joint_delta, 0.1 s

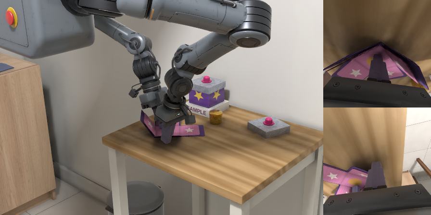R joints 73 36 -116 110 -43 -18 63, 341 -92 39, -1 28 -96, -100 -3 1, 0. L joints 67 25 -107 87 -43 -8 57, 435 22 19, 1 -38 -93, 100 3 0, 0. Torso joints 507. Base. Camera -596 -1114 708, 62 69 -38, 73 -68 -4

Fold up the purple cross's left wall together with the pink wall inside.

R497527521498548543458501 L495498496494504499496500 B500500500
